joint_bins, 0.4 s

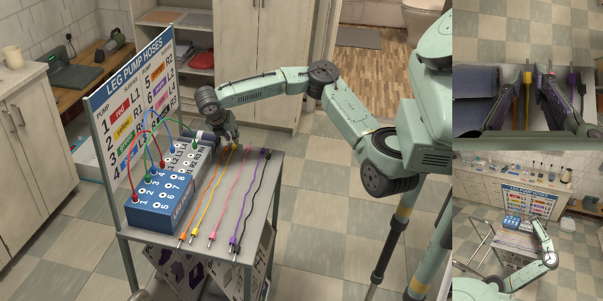R joints 62 109 -96 92 89 -109 -62, 699 -262 51, -21 -49 -85, -98 8 20, 21. Torso joints 599. Camera 479 859 858, 17 -78 -60, -98 -20 -1

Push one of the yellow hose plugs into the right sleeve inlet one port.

132 123 127 138 124 133 138 45 128
